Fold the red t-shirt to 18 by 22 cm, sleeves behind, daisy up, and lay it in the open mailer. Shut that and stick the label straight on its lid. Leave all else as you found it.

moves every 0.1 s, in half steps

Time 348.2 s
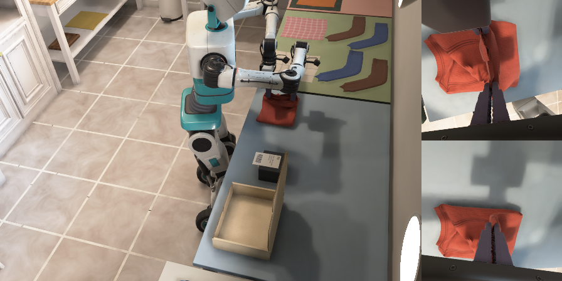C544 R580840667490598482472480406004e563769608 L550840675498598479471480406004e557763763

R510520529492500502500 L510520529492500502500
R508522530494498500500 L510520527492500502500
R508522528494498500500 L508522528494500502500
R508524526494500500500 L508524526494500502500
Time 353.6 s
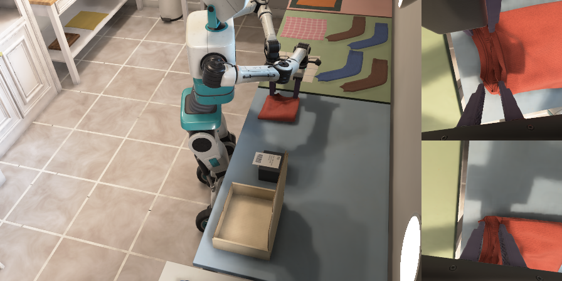C544 R588858695493599491471489405030e559777636 L559858704501599488470489405030e546768782

R507502524508500498500 L507502522506498500500
R505502520506500498503 L505502520508500500504
R503500512506500498500 L505500512506500498500
R502496504504500500508 L502496506504500498508
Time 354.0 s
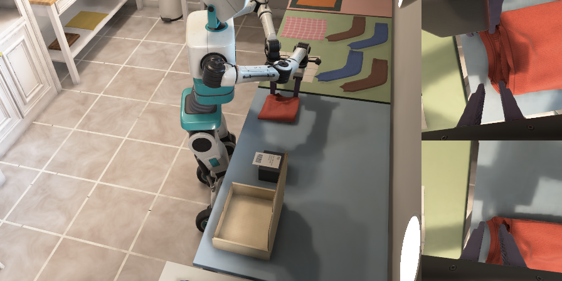C544 R590858700494600496471495404031e558777637 L560858708503600493471494404037e545767782

R502490500 L500490502
R500486500500500500503 L500486498500500500504
R498482498 L500482498
R500478496500500500503 L498478498500500500503
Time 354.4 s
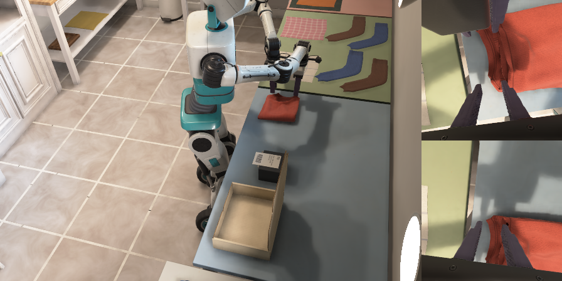C544 R590855699494600496471495404045e559776636 L560855708503600493471495404045e545765783

R500476496 L498476496
R498478496 L498478496
R498480496 L500480496
R500480496500500500504 L500482496500500500503
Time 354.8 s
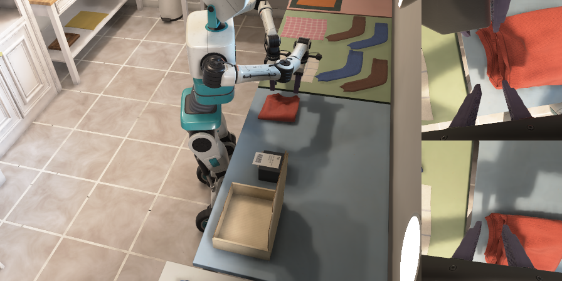C544 R589850699494600497471495404045e560774634 L560850707503600494471495404045e546763783

R500482496 L500482496
R498486496 L498484496
R498486494 L498486494
R500486494 L498488494
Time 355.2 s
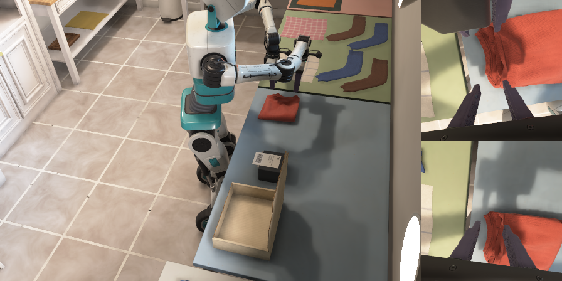C544 R589847698495600497471495404049e561772632 L559847706503600494471495405048e546761782

L500492496
R500498500 L500496500500500500503
hold
L500500500
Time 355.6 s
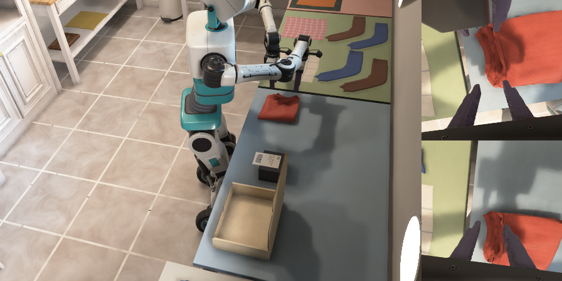C544 R589846697494600497471495404049e561771632 L559846706503600494471495405048e546761782

hold
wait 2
R498502498500500500504 L500502498
R498504498498500500507 L498504496
R500506496 L498506494498500500503
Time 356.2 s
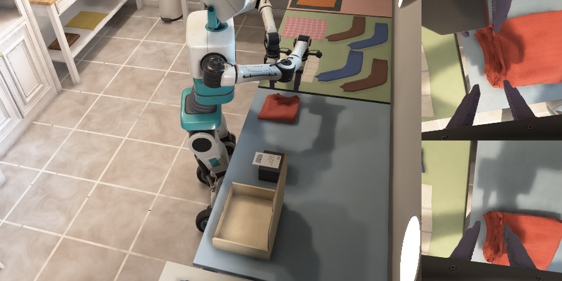C544 R589846697494600496471495404049e561772632 L559846705503600494471495404051e546761782

R500506496498500500512 L496508494496500500506
R498510494496500500500 L496510492496500500500
R498512494496500498506 L495512490496500502510
R498514494496500498500 L495514490496500502500
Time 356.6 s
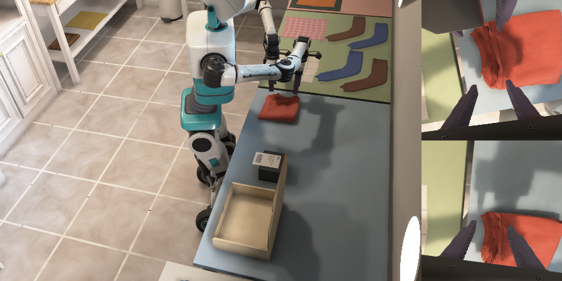C544 R588848696495600494471492405067e561772633 L558848704502600491471492405061e546763782

R500518494496500500508 L495518490494500500505
R498520494494500500500 L495520490494500500500
R498522496494500498505 L496522492494500500504
R500524496496500498500 L498524494494500500500
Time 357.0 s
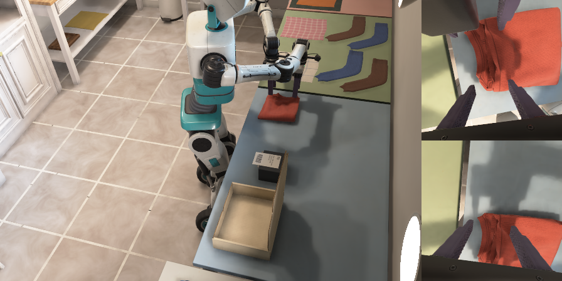C544 R588852695495599490471489405080e560774635 L557852701502599487471488405070e546766782

R500524498496500500500 L498526498494500500500
R500524498 L500524498
R500524500 L500522500
R500524500 L500522498
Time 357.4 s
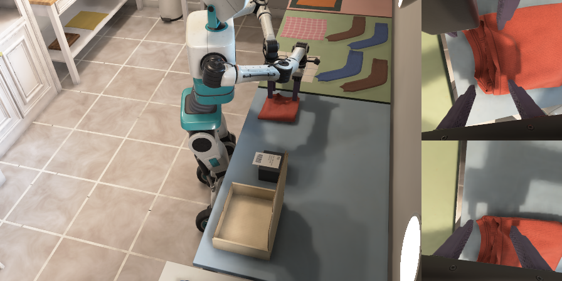C544 R588858694495599488471487405080e559777637 L557858701501599484471485405070e545769783

R500520500 L500520500
R500516500 L500518500
R500514500 L500514500
R500512500 L500510500
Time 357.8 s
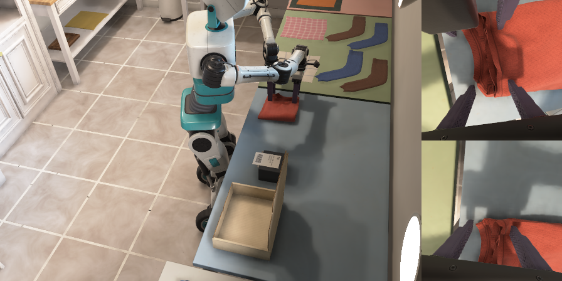C544 R588862694495599488471487405080e558779637 L557862701501599484471485405070e545771782

R500510500 L500508500
L500506500
hold
hold
hold
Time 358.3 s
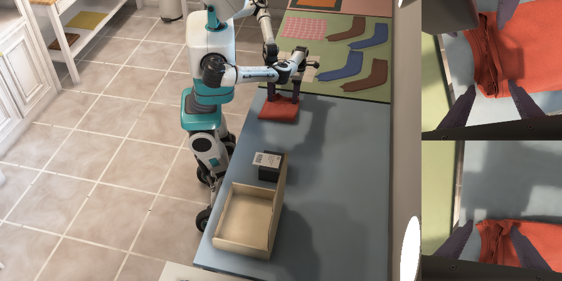C544 R588863694495599488471487405079e558779638 L557863701502599484471486405070e545772782

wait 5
R500504500 L500504500
L500504500500500500500e504494496
R500506500502500500500 L500506500
R500506500500500500496 L500506500500500500496
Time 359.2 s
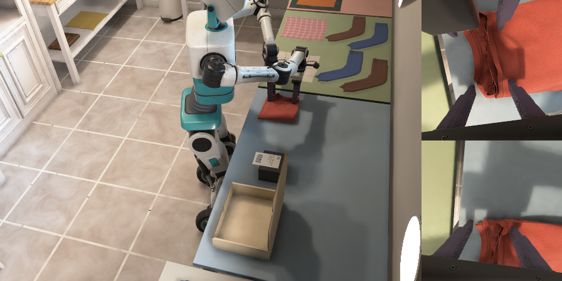C544 R588863694496599489471488405079e558779637 L557863701502599485471486405070e546771781

R500506498 L500506498
R500506496498500500491 L500506496498502500492
R498506494498500502500 L498504494496502502500
R498504492496500502493 L498504494494500502495
